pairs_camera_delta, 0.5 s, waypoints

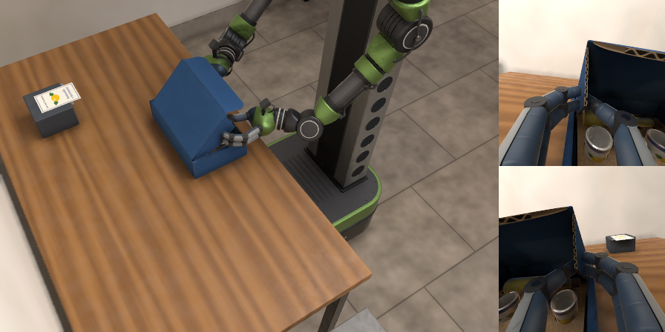R -190 -248 1423, -80 44 -41, -60 -61 52, 1, tips 0 -10 145, 12 8 145, -12 9 147. L -66 -84 1299, -87 35 -33, -48 -73 49, 0, tips 0 6 144, 12 -9 144, -12 -8 145. Base. Camera 1099, 1 -60 -80

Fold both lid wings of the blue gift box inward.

R: position x=+61 y=-8 z=+10 rotation rx=+2.3 ry=-9.8 rz=-8.1 grip=+41 thumb thumb_x=+0 thumb_y=-20 thumb_z=+1 index index_x=+0 index_y=+22 index_z=+2 middle middle_x=+0 middle_y=+21 middle_z=+0 | L: position x=-1 y=+0 z=+0 rotation rx=+0.4 ry=+0.0 rz=+0.5 thumb thumb_x=+0 thumb_y=-21 thumb_z=-12 index index_x=+0 index_y=+6 index_z=-2 middle middle_x=+0 middle_y=+23 middle_z=-12 | base forward=+0 left=+0 turn_left=+0.0
